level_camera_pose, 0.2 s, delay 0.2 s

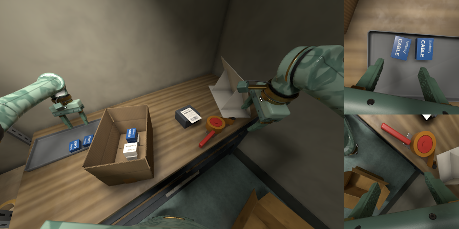R 274 298 284, 2 96 27, 6 -27 96, 80. L -484 454 383, 10 97 -24, -94 1 -33, 63. Base. Head 3 45. Camera 580, 0 71 71, 100 0 0
R569574321502596527506473596080 L379614346510597476406501467063 B500500500 E500500

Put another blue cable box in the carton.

L379616345509597476406500467063
